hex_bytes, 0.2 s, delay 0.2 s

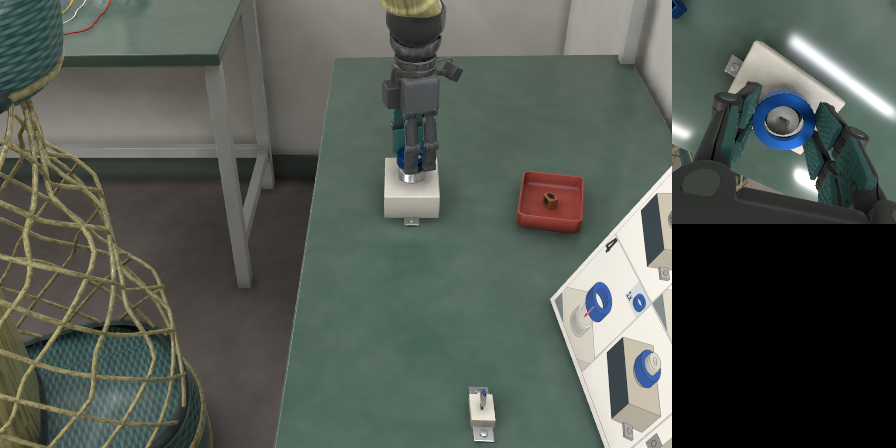R 99 673 1079, 0 100 -1, 23 -1 -97, 53. Base. Camera 764, -3 60 80, 100 4 0

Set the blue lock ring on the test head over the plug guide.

7FC7F782E8008008009D5800800800
